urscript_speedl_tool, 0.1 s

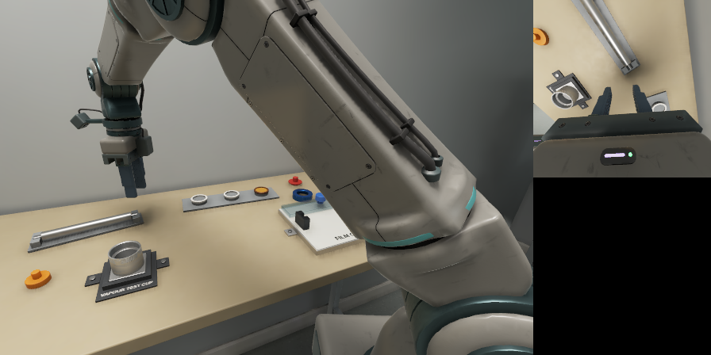R -284 240 506, 0 100 0, -5 0 100, 38. Base. Camera 339, 1 38 92, 100 -2 0

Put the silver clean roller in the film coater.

speedl(in_tool([-0.005, 0.005, 0.003, -0.01, -0.01, 0.04]), a=5)
rq_move(167)
set_base([0.015, 0.000, 0.03])
